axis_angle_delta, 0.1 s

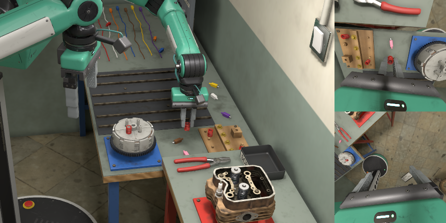R 394 -424 502, 0 0 -100, 0 -100 0, 110. L 556 95 110, 1 -1 -100, -96 -29 -1, 17. Base. Camera 728 -1354 1138, -14 82 -56, 98 20 5

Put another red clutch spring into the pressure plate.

right position: 0.1 0.0 0.0; rotation: -0.80 -0.59 -0.08 0.1
left position: -5.0 -1.2 2.2; rotation: 0.05 1.00 0.01 0.5; gripper: 1.2
base: 0.0 0.0 0.0
